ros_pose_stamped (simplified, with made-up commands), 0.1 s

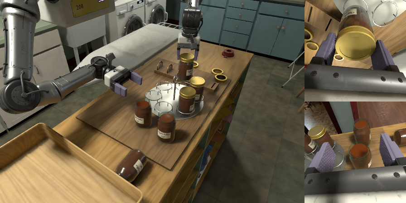R 389 -129 192, 99 0 -16, 0 -100 0, 87. L 470 192 209, 0 1 -100, -90 -43 0, 69. Base. Camera 837 -653 658, -43 65 -62, 83 56 0
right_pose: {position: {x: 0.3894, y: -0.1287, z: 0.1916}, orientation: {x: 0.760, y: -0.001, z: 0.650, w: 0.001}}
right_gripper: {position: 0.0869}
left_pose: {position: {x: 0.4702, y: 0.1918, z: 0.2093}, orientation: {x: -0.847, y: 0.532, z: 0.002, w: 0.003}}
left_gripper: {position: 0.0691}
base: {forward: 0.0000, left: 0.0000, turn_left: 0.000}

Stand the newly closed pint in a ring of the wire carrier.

right_pose: {position: {x: 0.3898, y: -0.1283, z: 0.1918}, orientation: {x: 0.760, y: -0.001, z: 0.650, w: 0.001}}
left_pose: {position: {x: 0.4702, y: 0.1918, z: 0.1793}, orientation: {x: -0.880, y: 0.475, z: 0.002, w: 0.003}}
left_gripper: {position: 0.0563}
